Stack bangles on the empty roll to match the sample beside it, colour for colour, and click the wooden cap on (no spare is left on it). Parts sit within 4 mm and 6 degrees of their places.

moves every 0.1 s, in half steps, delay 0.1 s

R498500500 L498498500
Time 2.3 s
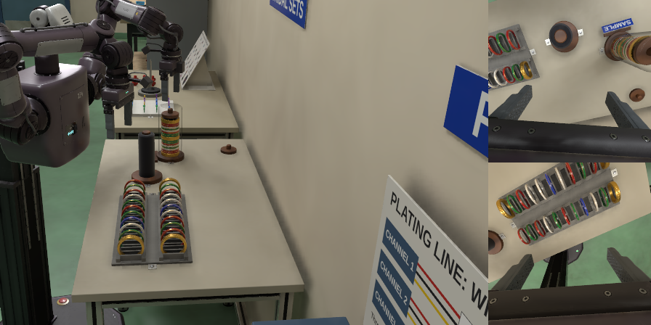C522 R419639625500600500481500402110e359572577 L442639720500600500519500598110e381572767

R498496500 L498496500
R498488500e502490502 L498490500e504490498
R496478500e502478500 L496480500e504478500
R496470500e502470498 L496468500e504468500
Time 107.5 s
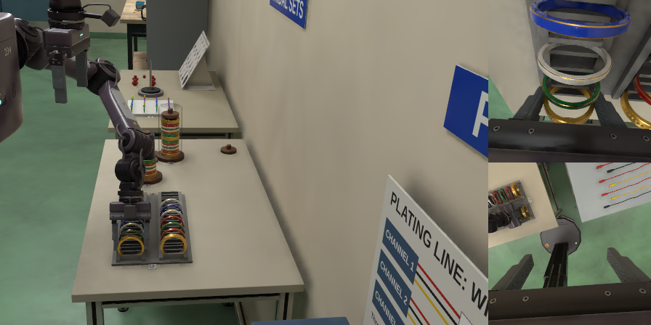C522 R420581519500600500495500400110e368515463 L434709581507591459599500516070e395611667

L498472499
L497446500503502500500
L497424503512508494500
L498416509522514489500
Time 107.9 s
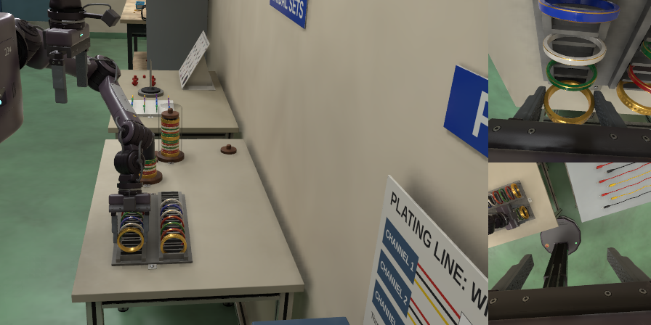C522 R420581519500600500495500400110e368515463 L433701582507592461599499515070e395609669

L498418534527518486500
L495428560530520485500e506452518
L492446581530520485500
L492462593530520485500
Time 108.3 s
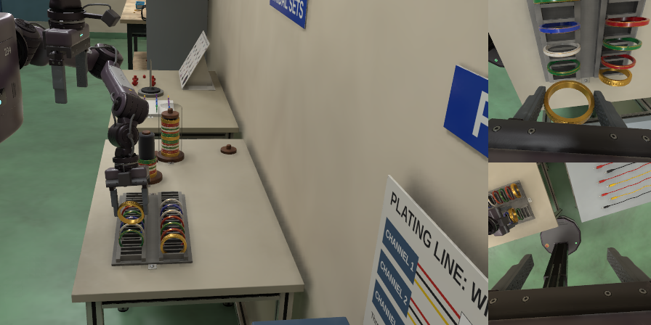C522 R420581519500600500495500400110e368515463 L433684591514597479599486500070e397600672

L490474599530520485500
L489482599530520485500
L491484598528520484500
L491484598528518484500
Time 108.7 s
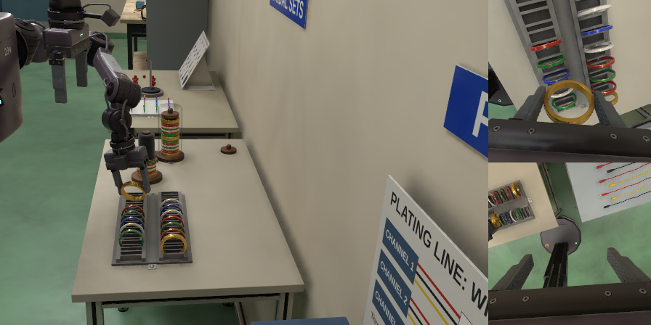C522 R420581519500600500495500400110e368515463 L431679613523597498595477481070e389593679

L491484598530518485500
L491484598530520485500
L491484598528520484500
L491482598528518484500
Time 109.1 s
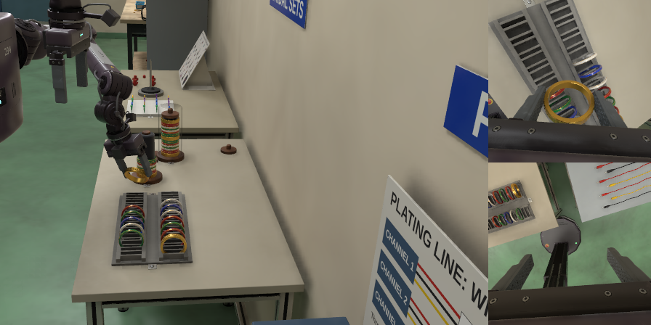C522 R420581519500600500495500400110e368515463 L430676635535593514588473461070e374585686

L489482596528520484500
L490482595528520484500
L490482595528520484500e410444494
L492482593528520484500
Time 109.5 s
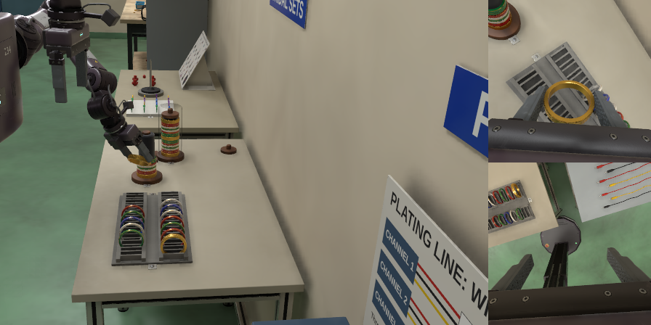C522 R420581519500600500495500400110e368515463 L428672657548584527578474443070e353573689

L492482596529520483500
L491482598529520483500
L492480596529520483500
L492482596528520484500e492482494
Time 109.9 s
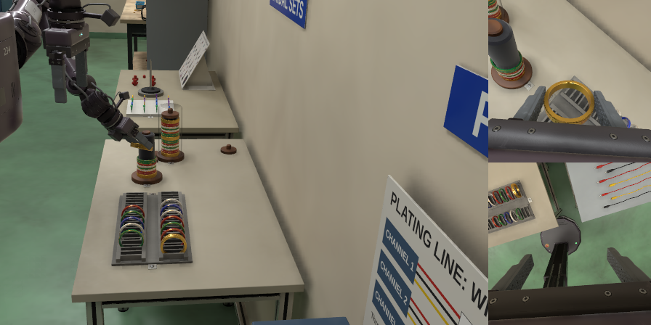C522 R420581519500600500495500400110e368515463 L426669678562570536566479427070e341562686

L490484595528520484500e497494497
L489486594528520484500
L491492585527518486500
L493496576524516486500
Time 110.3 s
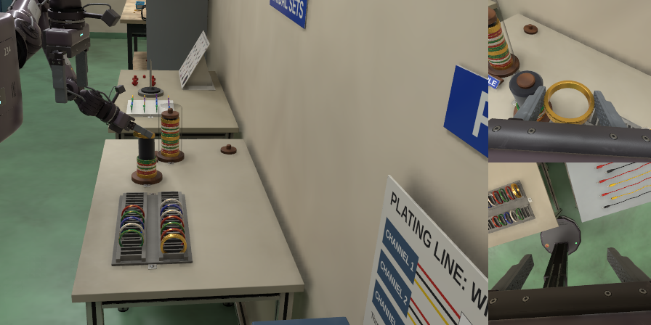C522 R420581519500600500495500400110e368515463 L424666700574555539552490415070e340559685

L493500566520514488500
L492502555518512491500
L494502546513508493500
L494502536507504495500
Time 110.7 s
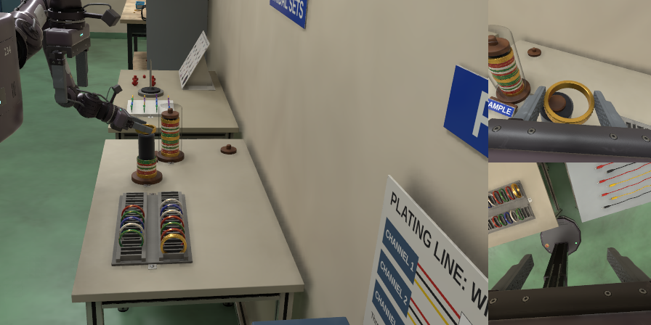C522 R420581519500600500495500400110e368515463 L423667714582543537542499409070e345564687

L495500519
hold
hold
hold
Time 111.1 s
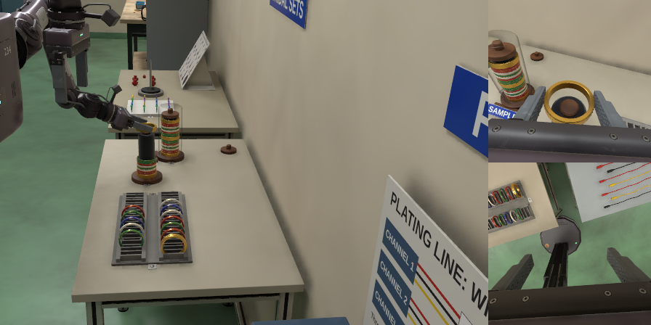C522 R420581519500600500495500400110e368515463 L423667718583541537541499409070e347566688

hold
L498508496502500501500
L498520496
L498530496502500501500
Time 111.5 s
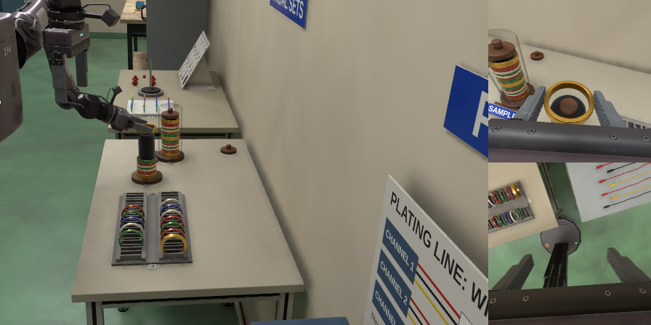C522 R420581519500600500495500400110e368515463 L423668718583541537541500409070e347567688

L497538497
L497550497
L498560499
L500566497
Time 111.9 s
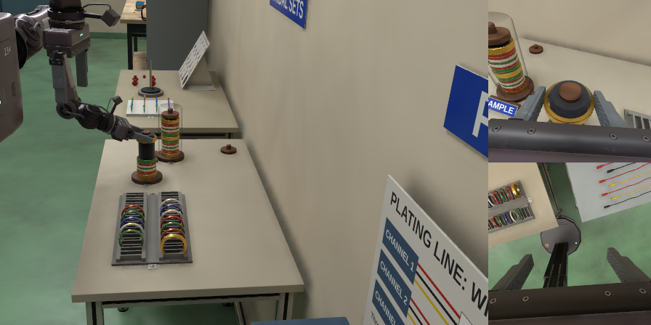C522 R420581519500600500495500400110e368515463 L423679718583542537541501409070e353574689

L497564497
L497550497
L497536497500498500516
L497518497
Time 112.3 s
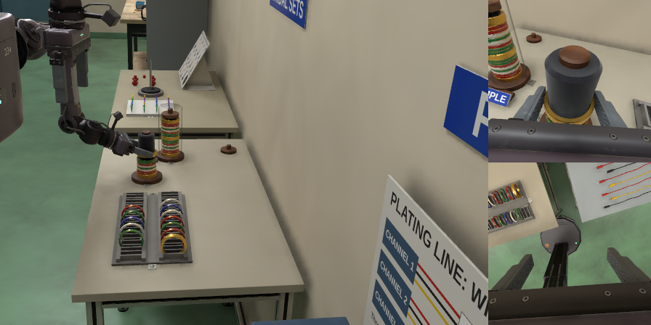C522 R421581519500600500495500400110e368515463 L423692718583542537541501409070e362588688

hold
hold
hold
hold
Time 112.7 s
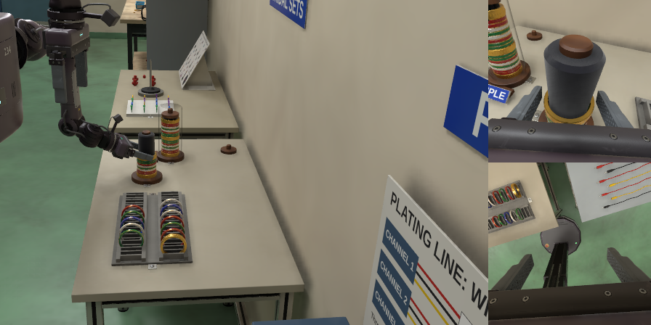C522 R420581519500600500495500400110e368515463 L423693718583542538541501409086e363590687

hold
hold
L468492485
L440486470496498502500
L439486458487490507500
